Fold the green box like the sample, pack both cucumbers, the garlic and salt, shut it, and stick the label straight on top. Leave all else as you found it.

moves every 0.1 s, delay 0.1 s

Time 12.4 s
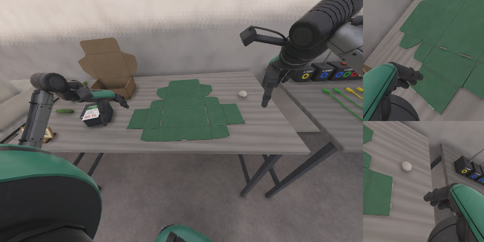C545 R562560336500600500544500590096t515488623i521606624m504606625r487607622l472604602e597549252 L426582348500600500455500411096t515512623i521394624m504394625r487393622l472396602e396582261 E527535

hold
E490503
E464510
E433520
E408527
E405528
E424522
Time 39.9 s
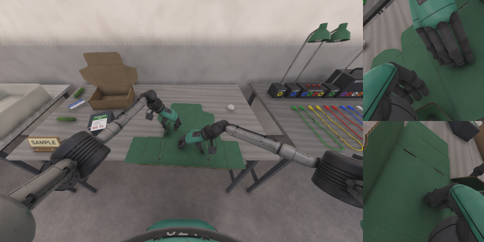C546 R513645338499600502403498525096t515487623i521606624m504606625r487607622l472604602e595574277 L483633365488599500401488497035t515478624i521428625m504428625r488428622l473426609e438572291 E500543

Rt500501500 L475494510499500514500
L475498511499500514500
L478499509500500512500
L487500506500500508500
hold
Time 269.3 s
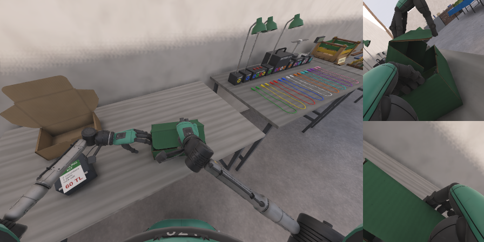C546 R500611334491589545482454587084t514498625i520597627m504598625r488596621l473595607e581601246 L455632332552585510417553483082t515500625i521403625m504403625r487405621l472405607e401589247 E500543

R498506503514500503500t503512501i500495500m500499500 Li500508501r500500501
R498508505516500503500t503513501i500495500m500498500r500499500e504501486 Li500509501m499509501
R497510508514500503500t502513501i500494500l500499500
R496512513506499501500t503514501i500493500m500497500r500499500 Lm500509501
R495513519496500500500t503515501i500493500r500499500l500499501 Li500509502
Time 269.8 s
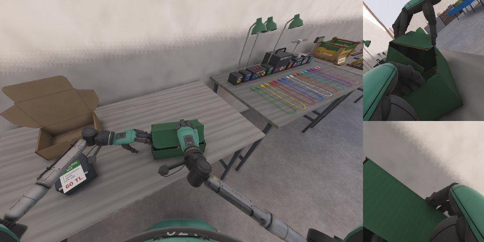C546 R499614336487575565485434573079t514501625i520594627m504596625r488595621l473595607e582602241 L455632333552585510417553483080t515500625i521405625m503405625r487405622l472405607e401589247 E500543

R495514524489500498500t503517501i501492500m500498500
R495512523485500497500t503518500i501492500m500498500
R496506515484500496500t504520500i500491500
R498501508483500497500t504519500i500490500m500497500 Li500509501m500508501
R498500504483500497500i500487500m500495500
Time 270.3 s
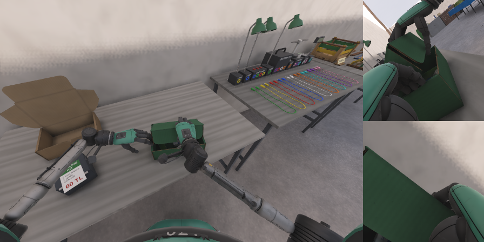C546 R498617343490585551483448584075t514506625i520596627m504596625r488595621l473595607e578601251 L455632333552585510417553483080t515500625i521405626m504405625r487405622l472405607e401589247 E500543

R498502504482500496500t503517500i500488501m500495501r500495501 Lm500509501
R498503505482500496500t502513500i500489501m500496501
R499504505483500496500t500506500i501494501m500498501r500497500 L500510500
R499504506486500497500t499499499i501496500m500498500l500496502
R499507504489500498500t498496499i501498500m500499500r499500500 Li500509500
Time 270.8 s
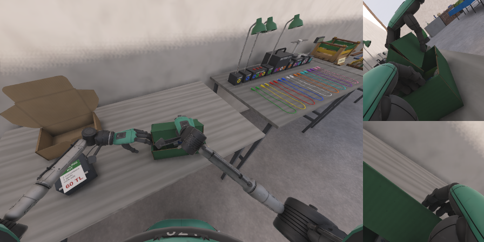C546 R498616344494596529480471594068t517510626i520593626m504593625r488591622l473595607e573599259 L455632333552585510417553483079t515500625i521406626m504406626r487405622l472405607e401589247 E500543

R500509502493500499500t498498500i501498500r500499500l500497501
R501510500t499499500i501499500m501500501 Lm500509500
R501511499t499500500
R501511498500500499500t499501500i501500500m500501500
R501511496501500500500
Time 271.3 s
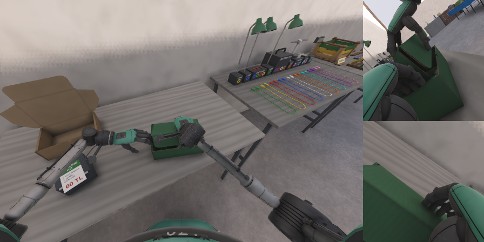C546 R498618343495597523480477595079t515500625i521594625m504594625r488590622l473591608e573599259 L455632333552585510417553483079t515500625i521406625m504406625r487405622l472405607e401589247 E500543

R502511494502500500500
R502509492502500500500t500503500i500499500
R502508490499500500500t500502500r500500501
R502509488492500499500r500499500e503500500 Li500509502
R502510488487500497500t500497500r500503500l500505498
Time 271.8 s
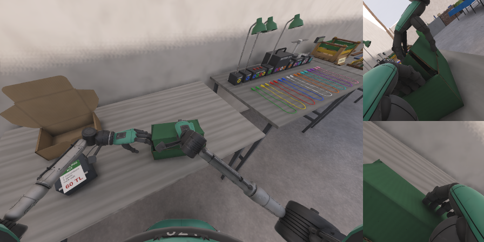C546 R499621339494596526481473594082t515502625i521598625m504598625r488594622l473591608e575600255 L455632332552585510417553483079t515500625i521406625m504406625r487405622l472405607e401589247 E500543

R502511491484500496500
R501512494484500497500i500495501m501493501r500503500 Li500509501
R501514497486500497500i500493502m501490501r500501500
R500511500491500498500i500494501m501489501r500499500
R500507501495500499500i500498501m500490501r500499500
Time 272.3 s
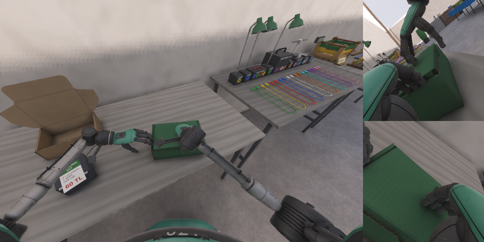C546 R499625335499600505480495598082t515499624i521594626m504598625r488596622l473596606e572599259 L455631332552585510417553483079t515500625i521406626m504405625r487405622l472405607e401589247 E500543

Ri500501500m500493501
R500503500
Ri500502499
R500504500 Li500509500m499510500
hold
R501503500t500501500i500498500r500498500l500493502 L499509499i500506501m499507501r500501500l500506502
R509490503498498499500t500507500i500493500m500492500r500493500l500485503 L491496499498498504500t500494500i500501501m500502501r500506500l500514502e489492495
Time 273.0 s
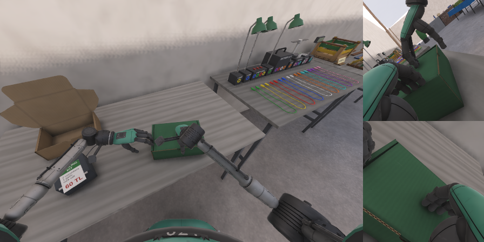C546 R499626335499600503480497598080t515499625i521594625m504594625r488595622l473594607e572599259 L455631332552585510417553483079t515500625i521406625m504406625r488405622l472406607e401589247 E500543

R520475506498495499500t500511500i500487500m500488500r500488500l500482502 L481479498499494503500t500489499i500500501m500501500r500511500l500517502e479485488
R530472512499490500500t500511500i500488500m500488500r500488500l500486501 L476473499500489502500t500489500m500500499r500511500l500513500e477484479
R534484513500485500500t500511500i500488500m500488500r500488500l500489500 L478478499501484501500t500489500i500498500r500511500l500510500
R536495515500481499500t500510500i500488500m500488500r500488500l500496500 L480487499501481501500t500489500i500498499m500498500r500512500l500505500
R536497516500480499500t500510500i500488500m499489500r500488500l500496500 L479489499502480500500t500490500i500498499r500512500l500504500
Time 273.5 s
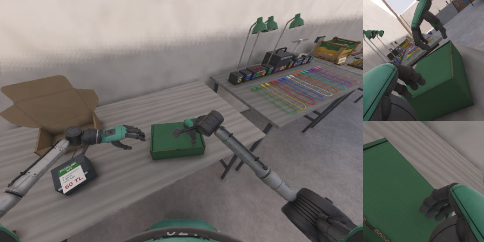C546 R513618340500600502460499592045t515515625i521576625m505575626r488577622l473572609e584594261 L445622332546586520421550466064t515484625i521405626m504405625r488422622l472427609e393583236 E500543

R536497517500481500500t500510500i500495500m499494500r500495500 L477492499503480500500t500491500r500506500
R536497517499481500500t500505500i500498500m500499500r500495500 L477494498503480499500t500497499i500505500m500504500r500485500l500484500
R536497517499481499500t500507498i500495499m500496499 L477495497503481498500t500502500i500502500m500501500r500491500l500487501
R535497517500480499500t500501500i500499500m500499500r500499500 L476496497503481498500t500498500i500507500m500506500r500506499l500503499
R535498516500480500500t500504499i500498499m500498499r500499500 L475497497503481498500t500498500i500510500m500510500r500512499l500509499
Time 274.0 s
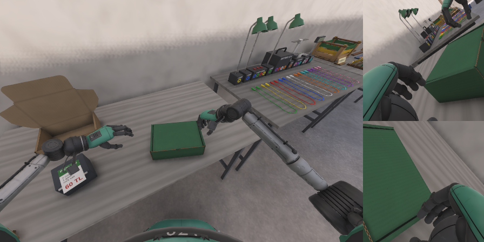C546 R532616348501600501432500573026t515526624i521567625m504567625r488568622l473570609e596585264 L433619332538584539437554444056t515479624i521408625m504408625r487421622l472419610e390581220 E500543

R536497516500481500500t501516496i500493498m500496498 L476497497503481498500i500513500m500512500r500507500l500508499
R536497516500481500500t500499500i500501500m501500500 L484498497503487498500t500498500i500513500m500512500r500504500l500503500e505500481
R534498516500481499500t500506499i500497500m500498500 L493500499i500512500m500512500l500503500
R524499511500486500500t499492502i500504501m500503501 Li500511500m500512500r500502500
R510499505i500502501 Lt500490497i500505499m500502499r500498500l500499500
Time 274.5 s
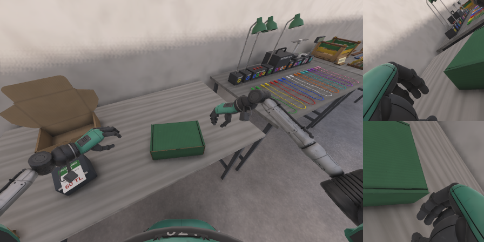C546 R548615356500600502413500549019t515532623i521565624m504565625r488568622l473570609e600578268 L426618331532582548450558436032t515475624i521428625m504427625r487431622l472428609e392580212 E500543

Lt500501500i500501500m500501500r500500499l500501500
Lt500501500i500501500m500501500r500501500
Lt501489497i499508498m500506499r500501500
Lt500502501i500502500m500503500
L500500500t500495499i500502500
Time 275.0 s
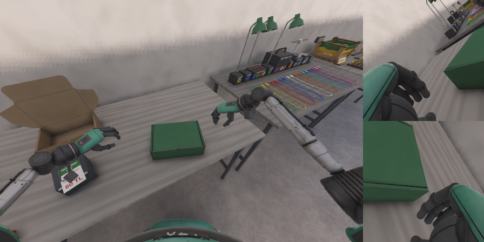C546 R548615356500600502412499548026t515526624i521568625m504568625r488568622l473570609e600578269 L426618331532582548449558436018t516467622i521435624m504432624r487431622l472429609e392580212 E500543

R501501500 Lt499508502i500497502m500500501
R502501500500500499500 Li500498501
hold
hold
hold
B500498502
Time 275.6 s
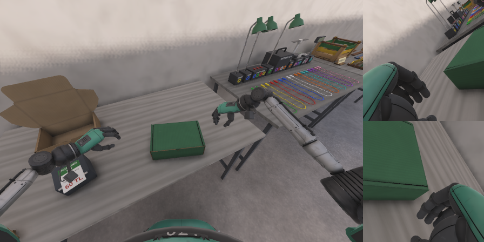C546 R549615356501600502412500548026t515526624i521568625m504568625r488568622l473570609e600578269 L426618331532582548449558436028t515474624i521432626m504432625r487431621l472429609e392580212 E500543

B498493512
B496484528
B494474545
B493465558
R503500499 B492459568
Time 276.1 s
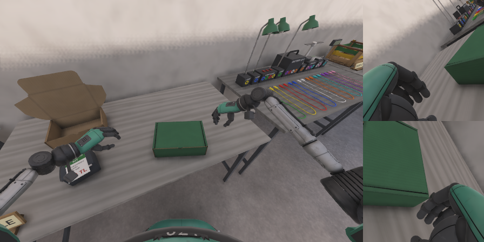C546 R549615356501600502412500548026t515526624i521567625m504568625r488568622l473570609e601578269 L426618331532582548450558436028t515474624i521432626m504432625r487431622l472429609e393580212 E500543

B491455573
B491455574
B492458571
B493463563
B494470551
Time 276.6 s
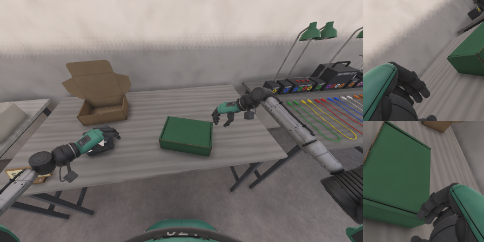C546 R549615356501600502412500548026t515526624i521567625m504568625r488568622l473570609e599578269 L426618331532582548449558436028t515474624i521432626m504432625r487431621l472429609e392581212 E500543

B496479536
B498490519
hold
hold
hold
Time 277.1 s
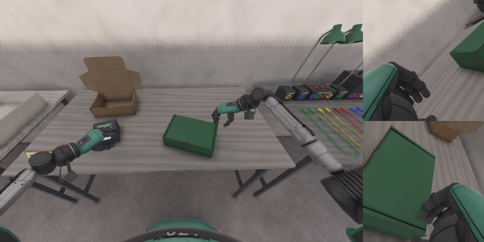C546 R549615356501600502412500548026t515526624i521567625m504568625r488568622l473570609e600578268 L426618331532582548449558436028t515474624i521432626m504432625r487431621l472429609e392580212 E500543

hold
hold
L494501498502496499500
L486503496503492498500
L481504494504489497500
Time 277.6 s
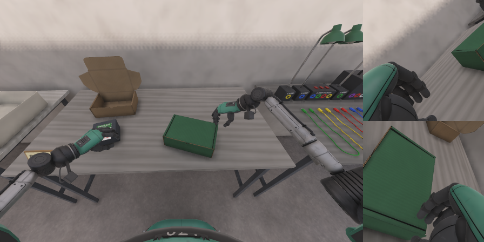C546 R549615356501600502412500548026t515526624i521567625m504568625r488568622l473570609e600578268 L423619330531580551454560434028t515474624i521432626m504432625r487431621l472429609e394582209 E500543

L481503493504489497500
L479506494506486496500
L476509494508484496500
L476512495510483495500
L478513495510483496500
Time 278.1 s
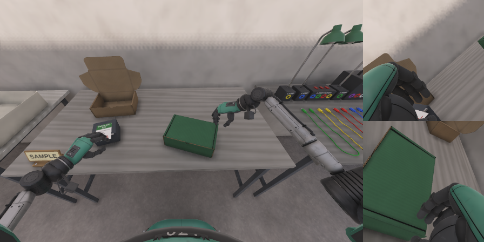C546 R549615356501600502412500548026t515526624i521567625m504568625r488568622l473570609e600578269 L411622328521571567475570433028t515474624i521432626m504432625r487431621l472429609e411592201 E500543

L486511497508482497500
L493507499505481498500
L499503502504480499500e538510495
L502502503503480499500
L504501503502479499500
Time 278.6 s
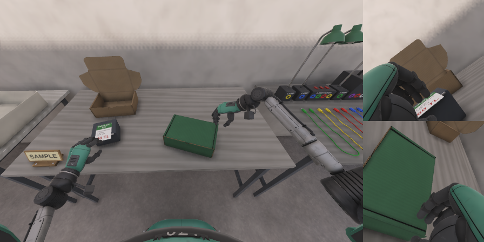C546 R549615356501600502412500548026t515526624i521567625m504568625r488568622l473570609e600578269 L407625328499564577499577436028t515474624i521432626m504432625r487431621l472429609e433599198 E500543

L505500503501479500500
L506499504500480500500e546505507
L505500504500481500500e547504512
L504499503501488500500e534502510
L502501501500495500500e516501505
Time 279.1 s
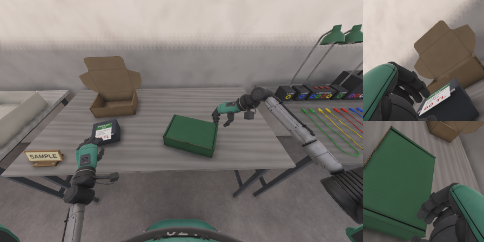C546 R549615356501600502412500548026t515526624i521567625m504568625r488568622l473570609e600578269 L408626329475563574520578440028t515474624i521432626m504432625r487431621l472429609e454602202 E500543

Le502500501
hold
hold
hold
hold
Le498500499
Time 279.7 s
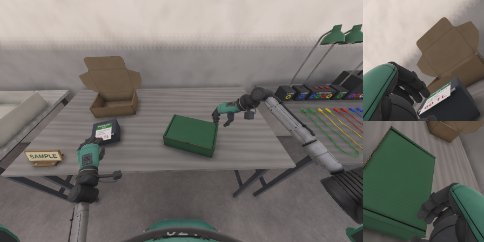C546 R549615356501600502412500548026t515526624i521567625m504568625r488568622l473570609e600578269 L408626329475563573520578440028t515474624i521432626m504432625r487431621l472429609e455602203 E500543

Le495500498
Le493500497
Le494499498
L499499500e495499498
Lt500499500i500502500m500501500r500501500l500501500e496500499
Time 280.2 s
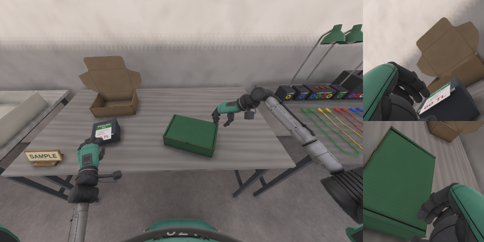C546 R549615356501600502412500548026t515526624i521567625m504568625r488568622l473570609e600578269 L408626329475563573520578440028t515474624i521432626m504432625r487431621l472429609e452602202 E500543

L496503512503500501500t500495500i500506500m500505500r500505500l500505500e498506513
L491507529506500502500m500505500e499511532
L487507537506500502500t500495500i500506500m500505500r500505500l501505500e495512540
L488504534t500496500i500506500m500505500r500505500l501505500e492508534
L493501521501500500500t500496500i500506500m500505500r500505500l500505500e493505521
